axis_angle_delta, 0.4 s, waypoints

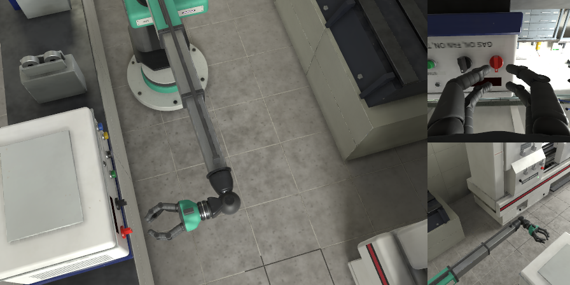R 1046 -213 839, 1 -100 0, 100 1 0, 26, tips 18 -21 146, 18 21 147, -18 21 147, -18 -21 147. Camera 1322 -99 2048, -37 11 -92, 27 96 0

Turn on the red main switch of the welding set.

position: -0.6 -6.8 0.0; gripper: 2.6; thumb: 0.0 0.0 0.0; index: 0.0 0.0 -0.1; middle: 0.0 0.0 0.0; ring: 0.0 0.0 0.0
